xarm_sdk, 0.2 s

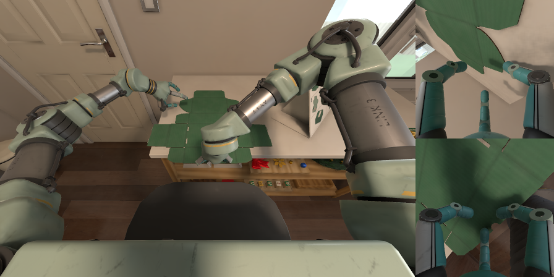R 391 -18 18, 37 4 -93, -92 -7 -37, 44, tips 0 -30 133, 26 15 132, -26 15 133. L 708 148 60, 48 -58 -66, -35 56 -75, 74, tips 0 45 147, 39 -22 147, -38 -22 147. Base. Head 0 52. Camera 101 2 490, 62 0 -79, 0 -100 0
right.set_servo_cartesian([391.2, -17.8, 18.1, -158.0, 0.5, -85.6])
right.set_gripper_position(263)
right.move_thumb(0.0, -30.0, 132.5)
right.move_index(25.8, 15.1, 132.1)
right.move_middle(-26.1, 14.7, 132.8)
left.set_servo_cartesian([707.7, 147.8, 59.7, -131.5, 4.0, -143.7])
left.set_gripper_position(440)
left.move_thumb(0.0, 45.3, 147.2)
left.move_index(38.8, -22.1, 146.6)
left.move_middle(-38.4, -22.1, 146.9)
base.move(0.0, 0.0, 0.0)
head.move(-0.1, 51.6)

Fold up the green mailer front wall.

right.set_servo_cartesian([391.6, -18.0, 4.5, -158.0, 0.6, -85.6])
right.move_index(26.4, 15.3, 132.0)
right.move_middle(-26.0, 15.3, 132.0)
left.set_servo_cartesian([710.5, 144.8, 52.6, -131.5, 4.0, -143.7])
left.move_index(38.4, -22.7, 146.9)
left.move_middle(-38.8, -22.2, 146.9)
base.move(0.0, 0.1, 0.0)
head.move(0.0, 51.6)
